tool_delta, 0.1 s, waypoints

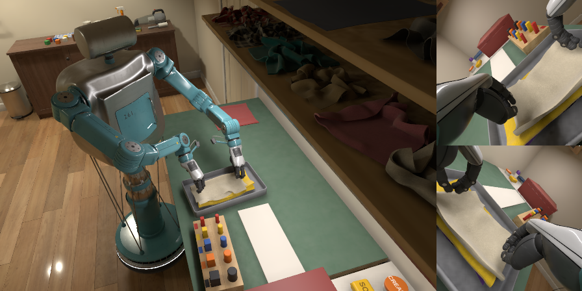R -146 977 989, 0 100 0, 53 0 -85, 3, tips 16 40 122, 21 57 124, 4 59 125. L 29 977 1061, 0 100 0, -35 0 94, 4, tips 16 -39 122, 21 -57 123, 4 -59 124. Base. Camera 1033, -4 60 80, 100 6 0

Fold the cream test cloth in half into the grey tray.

R500500513501501499506t500496502i500502500m500501501 L500500512500500501496t500498499i499501500m500502500 B500500500
